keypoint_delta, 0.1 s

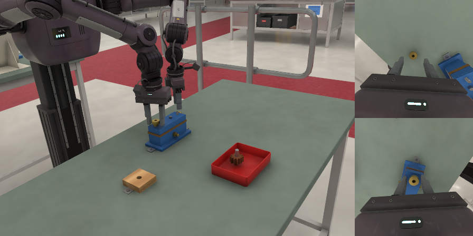R -103 454 968, 0 100 0, -95 0 31, 37. L -30 489 1203, 0 100 0, 19 0 -98, 54. Base. Camera 552, -3 42 91, 100 6 0

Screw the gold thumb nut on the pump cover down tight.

R500500501502500526498499473 L500500500 B500500500
